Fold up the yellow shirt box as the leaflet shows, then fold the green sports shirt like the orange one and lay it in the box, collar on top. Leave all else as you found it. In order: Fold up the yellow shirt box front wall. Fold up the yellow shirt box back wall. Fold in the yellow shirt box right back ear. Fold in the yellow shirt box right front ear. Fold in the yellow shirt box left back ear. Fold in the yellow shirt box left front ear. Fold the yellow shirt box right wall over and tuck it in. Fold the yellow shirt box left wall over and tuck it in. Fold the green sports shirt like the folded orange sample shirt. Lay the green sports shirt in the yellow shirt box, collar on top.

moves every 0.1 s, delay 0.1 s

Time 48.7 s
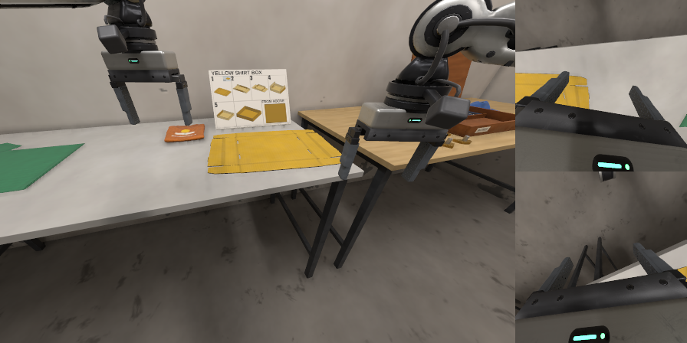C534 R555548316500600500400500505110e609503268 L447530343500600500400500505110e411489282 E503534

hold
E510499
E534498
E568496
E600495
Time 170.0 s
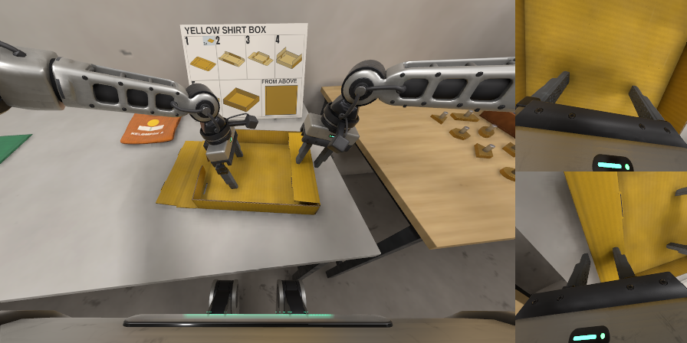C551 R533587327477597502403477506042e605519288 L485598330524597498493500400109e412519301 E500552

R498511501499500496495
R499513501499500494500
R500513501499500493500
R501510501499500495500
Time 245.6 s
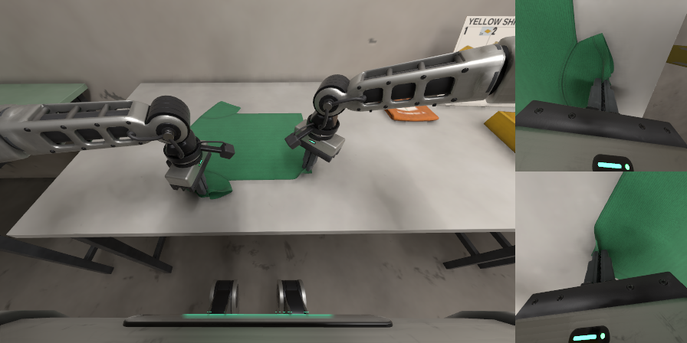C551 R536596329500600500429500570003e594514295 L464597310500600500483500401002e395535289 E500552

R500501478 L500501478
R500501478499500500500 L500501478
R500500478e504495496 L500500478
R500500479 L500500479
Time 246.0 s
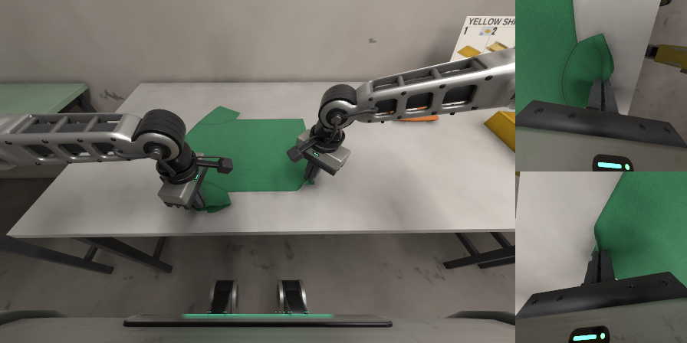C551 R536597319500600500429500570003e597513293 L464597300500600500483500402002e393536287 E500552

R500500481 L500501481
R500501485 L500501485
R500500489 L500500489
R500500494 L500500494
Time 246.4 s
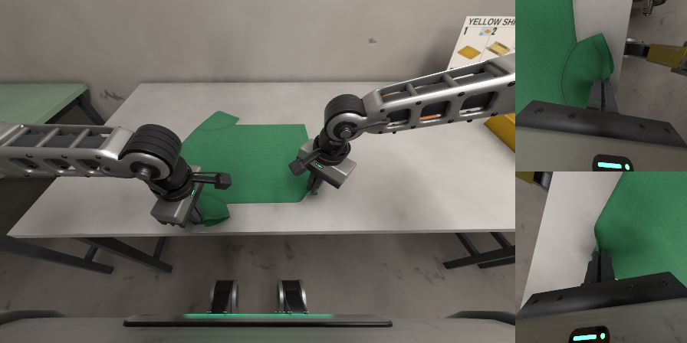C551 R536597311500600500429500570003e599512291 L464597292500600500483500401002e392537286 E500552

hold
hold
R500500500
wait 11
R500498500498500500500 L500494500498500500500
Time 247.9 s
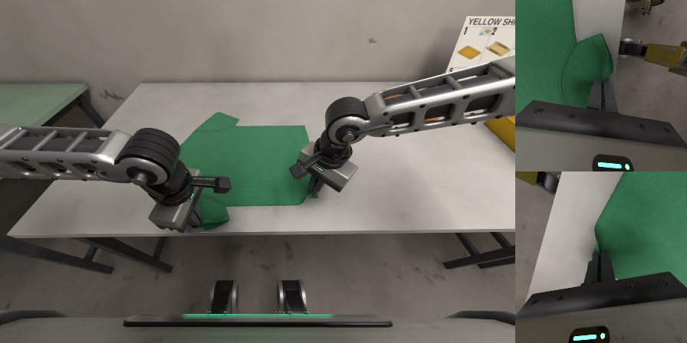C551 R536597310500600500429500570003e599512291 L464597290500600500483500401002e392537286 E500552

R500496500496500500500 L500488501497500500500
R500494501495500500500 L500484504496500500500
R500494503495500500500 L500482507495500500500
R500494504494500500500 L500481512495500501500
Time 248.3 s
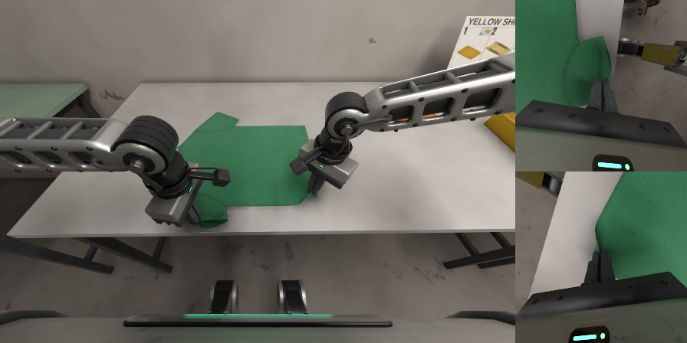C551 R536595310500600495429503570003e599512291 L464592291500600496483496402002e392535286 E500552

R501493505493500499500 L500480516495500500500e505488505
R501493507492500499500 L500481521494500500500e505487506
R500494509492500500500 L500482525493500500500
R499494511491500500500e492501506 L500484530493500500500
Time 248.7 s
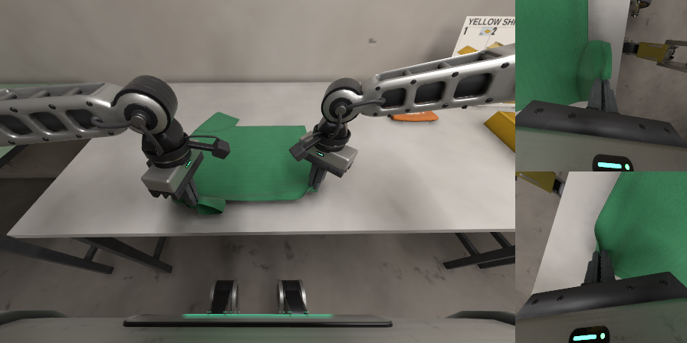C551 R536592312501599485429511570003e597512292 L464584298500599488483488402002e394530288 E500551

R500495512491500500500e489501508 L499486535494500500500
R500497513491500500500e489503508 L499490539494500500500
R501498514491500500500 L500494541493500500500
R500499514492500500500 L500498542493500500500
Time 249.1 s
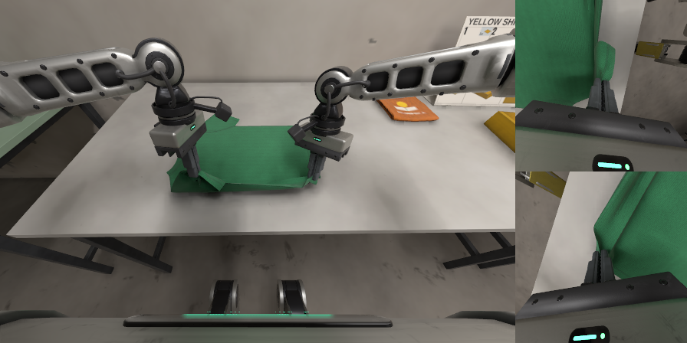C551 R536590317500596471429520567003e593513295 L464578313500597477483478404002e399527293 E500552

R500500514492500500500 L499503541494500500500
R500501513491500499500 L499507539494500501500
R501503513491500499500 L500511537494500501500
R501504511492500500500 L500515532494500500500
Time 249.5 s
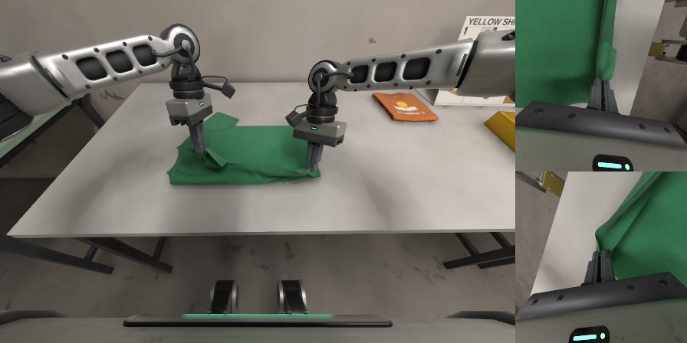C551 R536590323500591459429529564003e587517300 L463578331500594467483467407002e411528300 E500552

R500505510492500500500 L499517528494500500500
R500505508493500500500 L499518523495500501500
R500506506493500500500 L500519518495500501500
R500505504494500500500 L500520512495500501500
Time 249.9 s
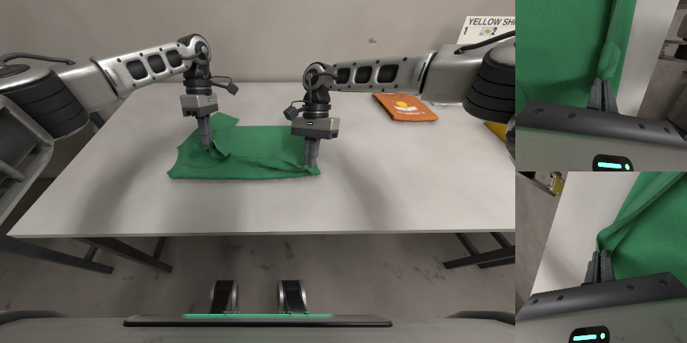C551 R537592328500585448429537560003e580522303 L464585343501591458483458411002e425531305 E500552

R500505503494500499500 L499518509496500500500
R500504502495500499500 L499516506497500500500
R500504500496500500500 L500513503497500501500
R500503500497500500500 L500508501
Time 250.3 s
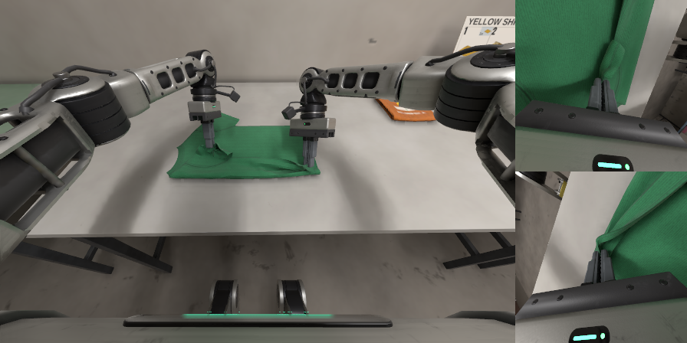C551 R536594329500580440429542557003e574527305 L463592347501587451483452414002e438536307 E500552

R500501500
hold
hold
R501500500
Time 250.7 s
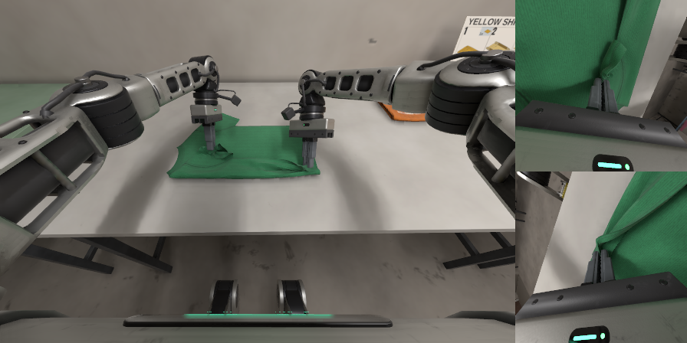C551 R536594329500579438429544556003e573528305 L463594348500587450483451415002e441537307 E500552

hold
hold
hold
R500501494 L500500497
R500501489500500500517 L500500494500500500519
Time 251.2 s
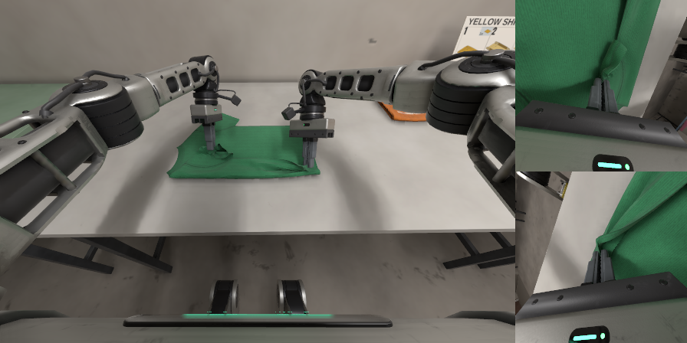C551 R537594329500579438429544556003e573528305 L463594348500587450483451415002e441537307 E500552

R500499492 L500499495
R500498498500500500514 L500498499500500499520
R500496502 L500496502
R500493505 L500493503500500500500
